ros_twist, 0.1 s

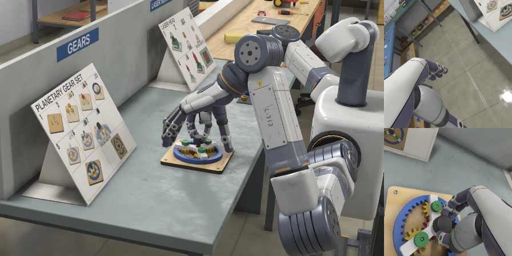R 490 -203 75, 0 0 -100, 87 -50 0, 25, tips 15 25 124, 24 66 125, 6 65 125, -10 42 56, -22 42 51. L 323 457 339, 0 0 -100, -100 0 0, 96, tips 15 12 123, 21 -106 124, 4 -106 125, -13 -107 122, -28 -104 102. Camera 42 1581 828, 24 -90 -37, -96 -27 5

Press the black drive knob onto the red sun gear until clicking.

right_twist: {linear: {x: 0.001, y: -0.001, z: 0.013}, angular: {x: 0.00, y: 0.00, z: 0.00}}
right_gripper: {position: 0.027}
right_thumb: {thumb_x: 0.001, thumb_y: -0.013, thumb_z: 0.001}
right_index: {index_x: 0.000, index_y: 0.032, index_z: 0.001}
right_middle: {middle_x: 0.000, middle_y: 0.031, middle_z: 0.000}
right_ring: {ring_x: 0.000, ring_y: 0.000, ring_z: 0.000}
right_little: {little_x: 0.000, little_y: 0.000, little_z: 0.000}
left_twist: {linear: {x: 0.000, y: 0.000, z: 0.000}, angular: {x: 0.00, y: 0.00, z: 0.00}}
left_gripper: {position: 0.096}
left_thumb: {thumb_x: 0.000, thumb_y: 0.000, thumb_z: 0.000}
left_index: {index_x: 0.000, index_y: 0.000, index_z: 0.000}
left_middle: {middle_x: 0.000, middle_y: 0.000, middle_z: 0.000}
left_ring: {ring_x: 0.000, ring_y: 0.000, ring_z: 0.000}
left_little: {little_x: 0.000, little_y: 0.000, little_z: 0.000}
